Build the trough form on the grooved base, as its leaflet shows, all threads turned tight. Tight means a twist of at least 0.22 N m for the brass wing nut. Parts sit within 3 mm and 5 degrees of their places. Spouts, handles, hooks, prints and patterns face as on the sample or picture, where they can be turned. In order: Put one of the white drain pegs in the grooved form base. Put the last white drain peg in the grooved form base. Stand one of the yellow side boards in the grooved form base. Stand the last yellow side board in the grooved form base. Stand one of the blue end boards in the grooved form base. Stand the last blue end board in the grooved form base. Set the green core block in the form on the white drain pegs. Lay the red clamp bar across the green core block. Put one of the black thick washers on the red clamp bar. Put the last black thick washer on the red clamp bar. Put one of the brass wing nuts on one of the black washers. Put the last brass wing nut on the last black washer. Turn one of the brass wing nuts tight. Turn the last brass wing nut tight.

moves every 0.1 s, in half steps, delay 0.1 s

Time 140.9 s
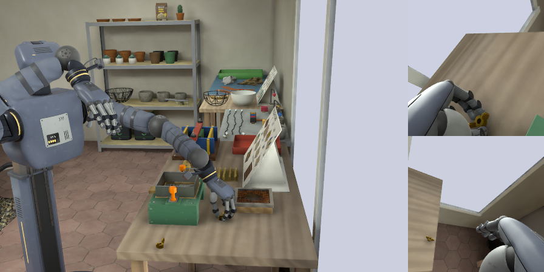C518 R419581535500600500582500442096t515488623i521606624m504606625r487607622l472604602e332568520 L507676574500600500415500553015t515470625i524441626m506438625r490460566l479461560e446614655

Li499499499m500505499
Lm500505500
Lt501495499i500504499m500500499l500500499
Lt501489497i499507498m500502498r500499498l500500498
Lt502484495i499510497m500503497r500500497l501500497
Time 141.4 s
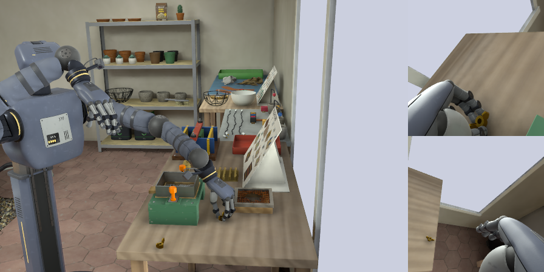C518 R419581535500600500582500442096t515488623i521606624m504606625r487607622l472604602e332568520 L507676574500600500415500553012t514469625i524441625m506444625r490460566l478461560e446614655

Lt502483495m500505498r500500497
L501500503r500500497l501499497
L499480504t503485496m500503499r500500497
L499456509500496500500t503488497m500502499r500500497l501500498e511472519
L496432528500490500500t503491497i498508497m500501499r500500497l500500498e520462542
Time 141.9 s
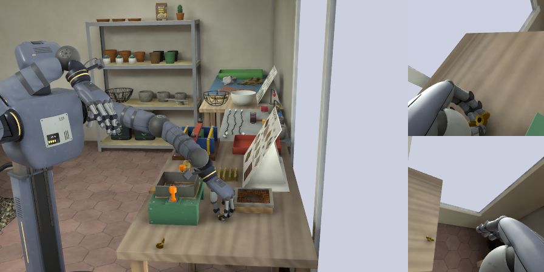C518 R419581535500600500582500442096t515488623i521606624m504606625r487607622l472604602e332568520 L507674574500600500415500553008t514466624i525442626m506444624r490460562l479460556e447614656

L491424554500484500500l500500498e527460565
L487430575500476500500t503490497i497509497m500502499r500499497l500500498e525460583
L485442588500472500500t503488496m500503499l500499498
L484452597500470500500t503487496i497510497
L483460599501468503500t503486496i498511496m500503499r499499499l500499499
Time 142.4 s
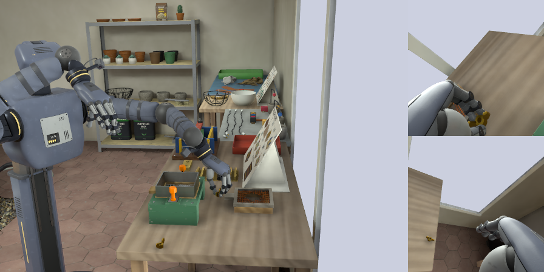C518 R419581535500600500582500442096t515488623i521606624m504606625r487607622l472604602e332568520 L505657589501600500408501538009t514466624i524442626m506444624r490459558l479460552e452604674

L482466601501466503500l500499499
L483470603502466501500r500499499
L483474606502466501500r500499499e491484583
L482478608502466501500e488486576
L480480607502466501500e485488574
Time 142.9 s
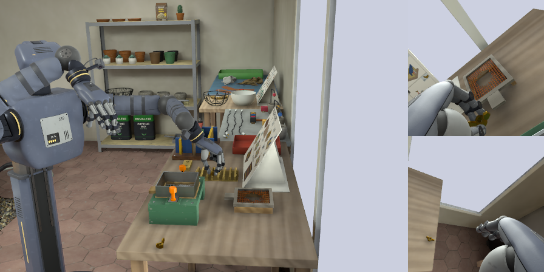C518 R419581535500600500582500442096t515488623i521606624m504606625r487607622l472604602e332568519 L500648616500600500400501508008t514466624i525442626m506444624r490458556l478458551e452600697

L481482605502466501500e482490572
L481484605501466503500e476494573
L482486608501466503500e473496571
L482488608502466501500e469496568
L483488606500466500500e466496566
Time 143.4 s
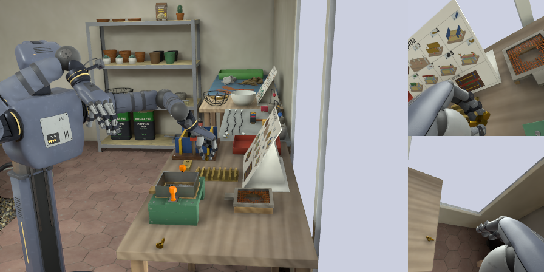C518 R419581535500600500582500442096t515488623i521606624m504606625r487607622l472604602e332568519 L494643645500600500403500477008t514466624i525442626m506444624r490458556l478458551e446597717

L483488606500466500500t504486496i497511496r500499499e463498567
L480490607502466501500e461500563
L480492607502466501500e458500561
L483494606502466501500e454500559
L483494606502466501500t504488496m500501500e452498555
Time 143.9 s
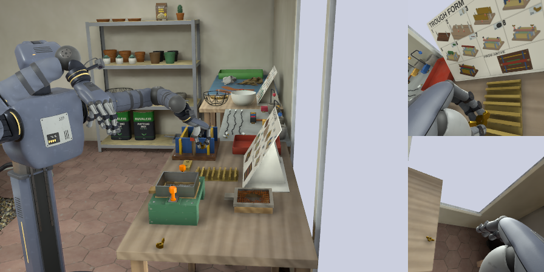C518 R419581535500600500582500442096t515488623i521606624m504606625r487607622l472604602e332568519 L489641674500600500415500448008t514466624i524442626m506444624r490457556l478458551e435597735

L481494605500466500500t504491497i498510496m500500501
L481494605500466500500
L480496607502466501500i498510497m500501500
L481496605502466501500t503490497
L481496605500466500500
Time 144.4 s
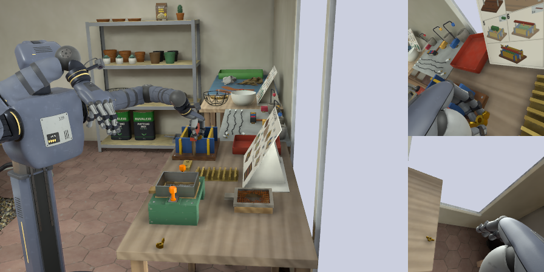C518 R419581535500600500582500442096t515488623i521606624m504606625r487607622l472604602e332568519 L484639703500600500436500423009t515467624i524442626m506444625r490457556l478458551e421597749

L483498603500466500500
L484498597502468501500e455506528
L486498579502476501500e465506520
L490500556500482500500e476504515
L496500528e488500507
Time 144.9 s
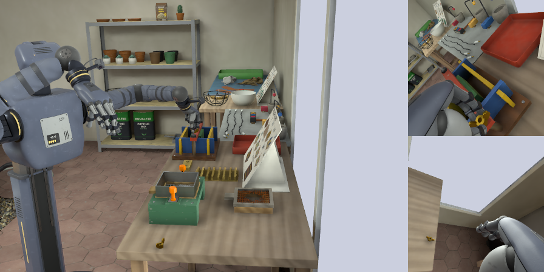C518 R419581535500600500582500442096t515488623i521606624m504606625r487607622l472604602e332568520 L479639729500600500460500408009t515467624i524442626m506444625r490457556l478458551e408597758

L499500509e498500503
Le500500500
hold
hold
hold
L496500499505500496500
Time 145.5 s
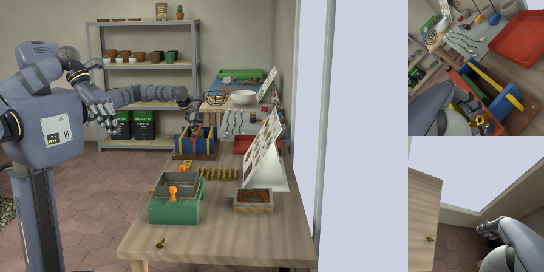C518 R419581535500600500582500442096t515488623i521606624m504606625r487607622l472604602e332568520 L478639732500600500464500407009t515467624i524442626m506444625r490457556l478458551e406597758

L494502498507500493500
L494506498507500493500
L496508499506500494500
L497510501
L499510502
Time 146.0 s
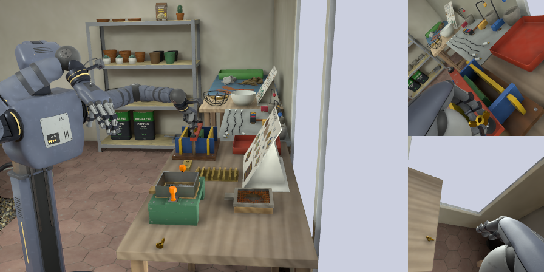C518 R419581535500600500582500442096t515488623i521606624m504606625r487607622l472604602e332568520 L478640732505600506464507407009t515467624i524442626m506444625r490457556l478458551e405597759

L500506500
hold
hold
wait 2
L500504500
L500510500501502498500t502491498
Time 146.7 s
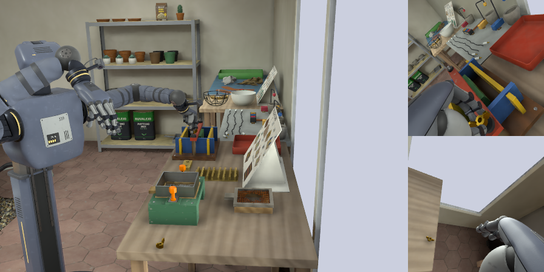C518 R419581535500600500582500442096t515488623i521606624m504606625r487607622l472604602e332568520 L477641733505600506464507407009t515467624i524442626m506444625r490457556l478458551e405597759

L500508500501516498500
L500502500500530500500
L500500500500538500500t502489497i497511496
L500500500500538500500t502490498i498510496
L500500500500538500500m500499500e460506517
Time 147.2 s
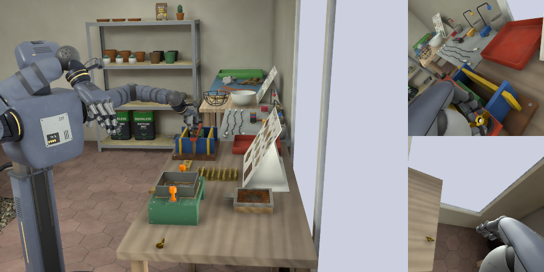C518 R419581535500600500582500442096t515488623i521606624m504606625r487607622l472604602e332568520 L478642733506600505448508415009t515467624i524442626m506444625r490457556l478458551e399597761

L500500500500538500500
L500500500500538500500
L500500500500538500500
L500500500500538500500t501491497i497511496m500502499
L500500500500536500500
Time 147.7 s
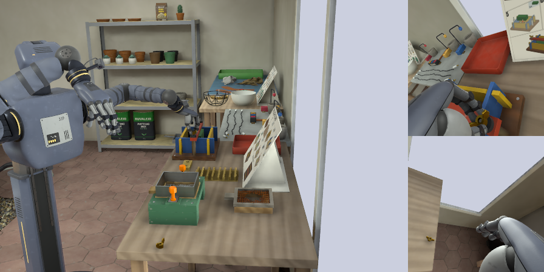C518 R419581535500600500582500442096t515488623i521606624m504606625r487607622l472604602e332568520 L478642733507600503421507439010t515467625i525442626m506443625r490457556l478458551e389597764

L500500500498522499500
Lt501489497
Li498512496
hold
Lt501491498i498509497
Lt500497499i499503499m500501500
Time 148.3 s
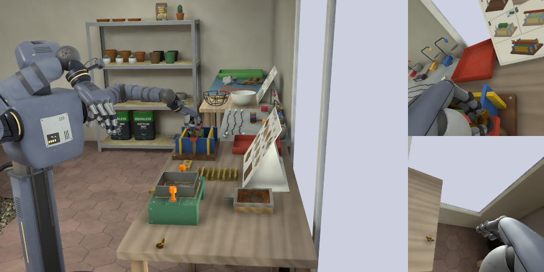C518 R419581535500600500582500442096t515488623i521606624m504606625r487607622l472604602e332568519 L478642733508600501412507453010t515467625i524441626m506443625r490457556l478458551e384597765

Lt500501500i500499500m500499500
Lt500502500i500498500m500498500
Lt500503500i500497500m500496500
Lt500504500i500496500m500495500
Lt500507500i500491499m500490500r500502504l500501504
Lr500501503l500501503
Li500495499r500502506l501502506
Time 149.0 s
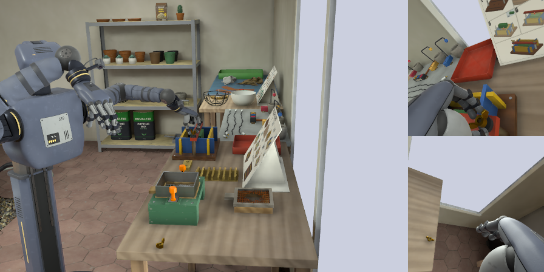C518 R419581535500600500582500442096t515488623i521606624m504606625r487607622l472604602e332568519 L478642733508600501412507453025t515474625i524433626m506434625r490458558l478459553e384597765

Li500499500l500501503
Ll500500503
Lr500500502l500500502
Lr500500502
Lr500500502
Lr500500502l501500501
R496500499 L500498500t500502500i500498500m500497501r500500502
R481500497 L500480500
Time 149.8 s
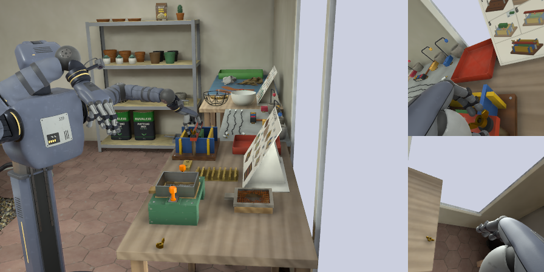C518 R419581535500600500582500442096t515488623i521606624m504606625r487607622l472604602e332568520 L478642733508600501412507453031t515476625i524431626m506431625r490460565l478461559e384597765

R461500494 L498458496500502500500m500498500
R439498491 L496436481500504500500e514506497
R421498489 L494426458502506501500
R415500487 L493434431502508501500
R419500488 L490450410502512501500
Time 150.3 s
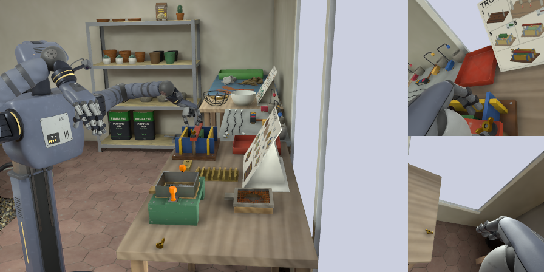C518 R407580534500600500582500442096t515488623i521606624m504606625r487607622l472604602e322570516 L477630729508600501411507455035t515478625i524429626m506429625r490460566l479461559e387597765

R436500492 L489464400502514501500
R456500495 L490474398500514500500
R478500497 L491482396500514500500
R494500498 L491488394501516503500
L489492392501516503500
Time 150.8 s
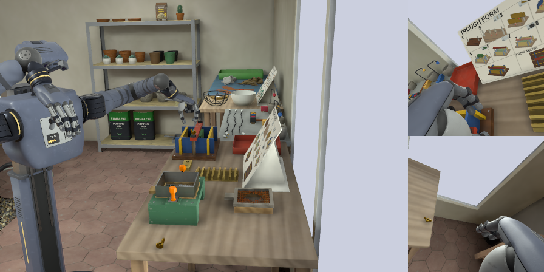C518 R391581531500600500582500442096t515488623i521606624m504606625r487607622l472604602e309573513 L475620702508600501406508466035t515478625i524429626m506429625r490460566l479461559e405596759

L489494392501514503500
L489496392500514500500
L487498391500514500500
L486502393501516503500e573496426
L488504394501516503500e568494422
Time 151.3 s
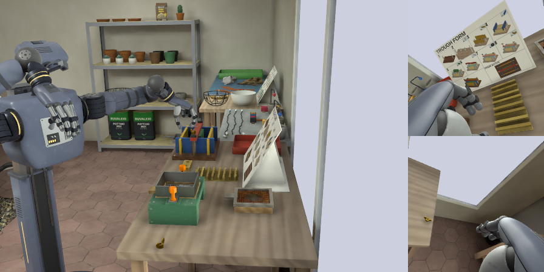C518 R392581531500600500582500442096t515488623i521606624m504606625r487607622l472604602e309573513 L472619673507600501402507480035t515478625i524429626m506429625r490460566l479461559e428596743

L491504394500514500500e563492415
L489506392500514500500
L488508394499514502500
L488512394499516502500
L488512394500516500500
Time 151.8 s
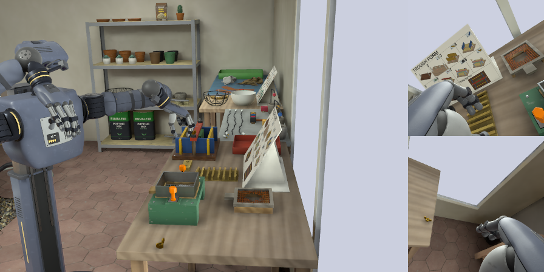C518 R392581531500600500582500442096t515488623i521606624m504606625r487607622l472604602e309573513 L469620644505600501400505493035t515478625i524429626m506429625r490460566l479461559e444595720

L488514394502514501500e530496407
L488514394499514502500
L488514394499514502500
L488518394500514500500
L488520394500514500500
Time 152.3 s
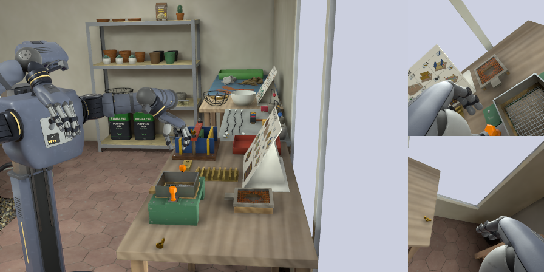C518 R392581531500600500582500442096t515488623i521606624m504606625r487607622l472604602e309573513 L466624615504600501400504507035t515478625i524429626m506429625r490460566l479461559e452595695

L487520396499516502500
L489522397499516502500e494504417
L489526397499514502500e490504417
L489526397499514502500e485506416
L489528397500514500500e480508418
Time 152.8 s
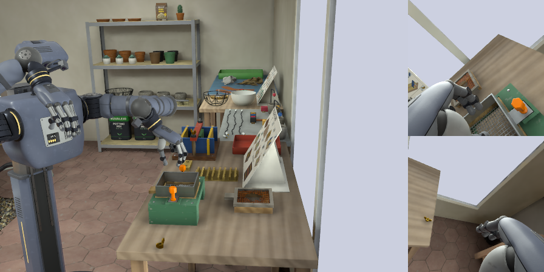C518 R392581531500600500582500442096t515488623i521606624m504606625r487607622l472604602e309572513 L463630586502600501402502521035t515478625i524429626m506429625r490460566l479461559e452596670

L490530398498514499500e476508420
L490534398497514501500
L491536401499514502500
L490540402499514502500
L490546405497514501500
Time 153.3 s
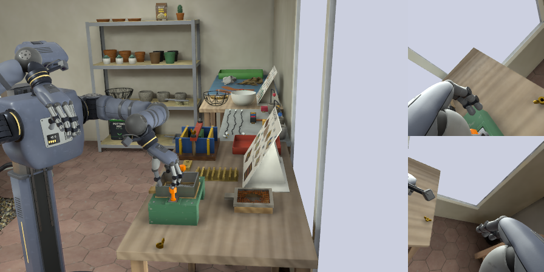C518 R392581531500600500582500442096t515488623i521606624m504606625r487607622l472604602e309573513 L461639558501600501406501533035t515478625i524429626m506429625r490460566l479461559e444599647

L491552408497512501500
L492560414500512500500
L493572426498510499500
L496578445498508499500
L498570470e461526472
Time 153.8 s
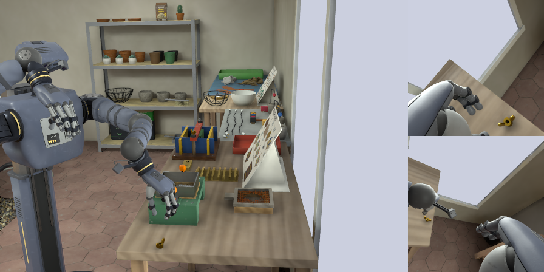C518 R392581531500600500582500442096t515488623i521606624m504606625r487607622l472604602e309573513 L458654534500600501410499544035t515478625i524429626m506429625r490460566l479461559e429606626

L501554491
L503532502
hold
hold
hold
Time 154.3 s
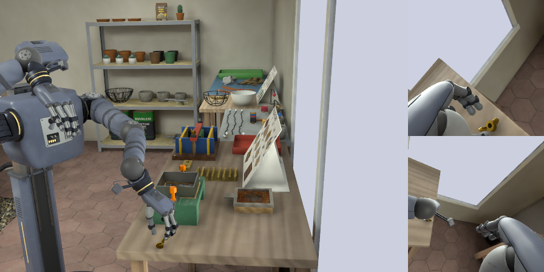C518 R392581531500600500582500442096t515488623i521606624m504606625r487607622l472604602e309573513 L458666531500600500411500546035t515478625i524429626m506429625r490460566l479461559e423611622

L500514500
L500528500
L497534501499502502500
L498530499
L500528500500500500500
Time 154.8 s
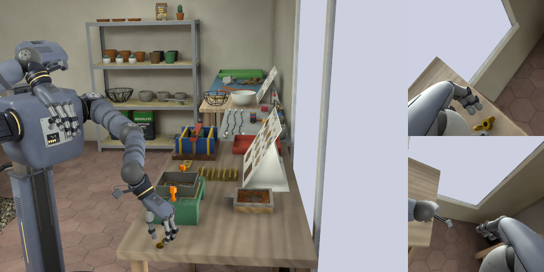C518 R392581531500600500582500442096t515488623i521606624m504606625r487607622l472604602e309573513 L457671530500600500411500546035t515478625i524429626m506429625r490460566l479461559e423614622

L499524502
L501514503
L502504501
hold
hold
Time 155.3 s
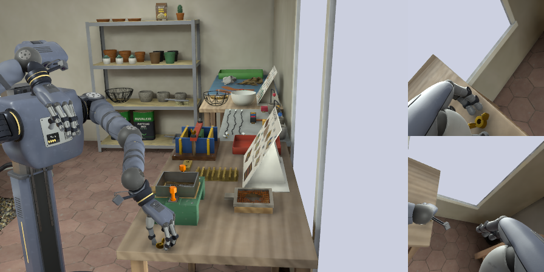C518 R391581531500600500582500442096t515488623i521606624m504606625r487607622l472604602e309573513 L457676531500600500411500546035t515478625i524429625m506429625r490460566l479461559e421616621

Lt500494500i500505500m500504500
Lm500505500
Lt500493500i500506500
Lt500493499i500506500m500505500
Lt500493499i500506500m500505500
Lt500494500i500506500m500505500
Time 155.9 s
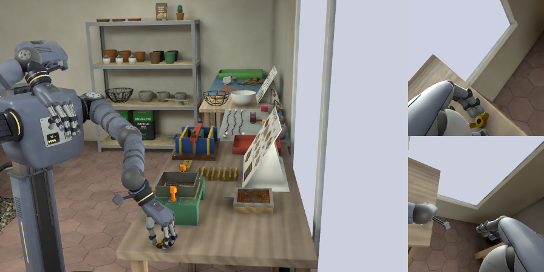C518 R391581531500600500582500442096t515488623i521606624m504606625r487607622l472604602e309573513 L457676531500600500411500546024t515474625i524435626m506434625r490460566l479461559e421616621

Lt500496500i500506500m500505500
Lt500496500i500507500m500505500
Lt500494499m500505500
Lt500499500i499502499m500505500
Lt501495499i499505498m500502499
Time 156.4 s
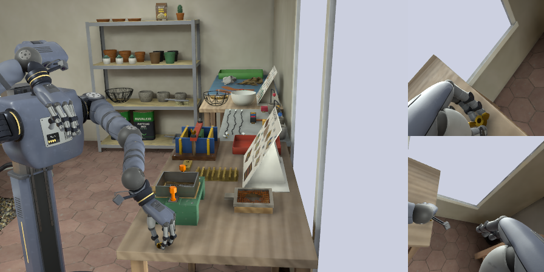C518 R392581531500600500582500442096t515488623i521606624m504606625r487607622l472604602e309573513 L458675531500600500411500546012t515468625i525441627m506441626r490460566l479461559e421616621

Lt501489497i498508498m500503498r500500498l500500498
Lt502483495i498510497m500505497r500500497
Ll500500497
L499500502t502483495i498510496m500507497r500500497
L499480502r500500497l501499498
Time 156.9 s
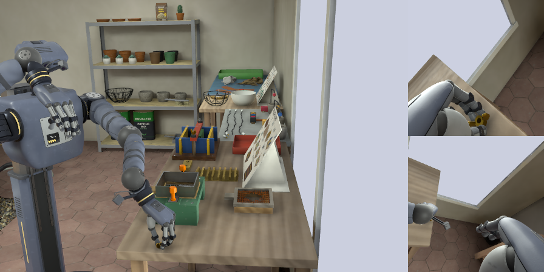C518 R392581531500600500582500442096t515488623i521606624m504606625r487607622l472604602e309573513 L458675530500600500411500546010t514467625i524443626m506442625r490460563l479460557e421616621

L499454504t503484495r500500497l501499498
L502422516500498500500
L502406530500496500500t504484495i498509497m499507497r500500497l500500498e549450535
L507404548500492500500
L508412565500490500500t505484495r500499497l500500498
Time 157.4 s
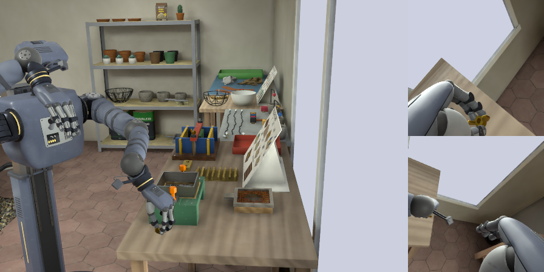C518 R392581531500600500582500442096t515488623i521606624m504606625r487607622l472604602e309573513 L458661534500600500411500545009t513467625i524444626m507442625r491460560l479460554e428609626

L509422578502488501500
L511432586502488501500
L511442593502486501500r499499499l500499499
L511448600502484501500
L511456603501484503500e541476584
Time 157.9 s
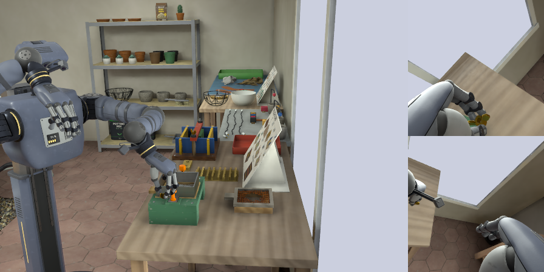C518 R392581531500600500582500442096t515488623i521606624m504606625r487607622l472604602e309573513 L460641554501600500406501535009t515467625i525443626m506443625r490459557l479459552e443601644

L513462604501484503500r500498499e535480585
L514468607502484501500e529490584
L513470609502484501500e523494585
L513474609502484501500e518494586
L513480609502484501500e513492590
